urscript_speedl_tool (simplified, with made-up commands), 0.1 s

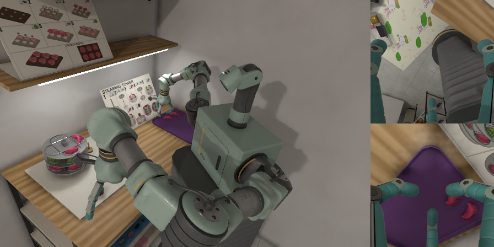R -49 828 1352, 0 100 -1, 34 1 94, 45, tips 0 -30 132, 27 15 133, -26 16 133. L -129 546 432, 0 100 0, -44 0 90, 142, tips 0 82 147, 71 -41 147, -71 -41 147. Base. Camera 1721, 7 55 83, 99 -13 0

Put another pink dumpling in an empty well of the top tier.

right: speedl(in_tool([-0.043, 0.166, 0.089, 0.00, 0.00, 0.00]), a=5)
right: rq_move(174)
right: set_thumb([0.000, 0.000, 0.000])
right: set_index([0.000, 0.000, 0.000])
right: set_middle([0.000, 0.000, 0.000])
left: speedl(in_tool([0.000, 0.000, 0.000, 0.00, 0.00, 0.00]), a=5)
left: rq_move(0)
left: set_thumb([0.000, 0.000, 0.000])
left: set_index([0.000, 0.000, 0.000])
left: set_middle([0.000, 0.000, 0.000])
set_base([0.000, 0.000, 0.00])
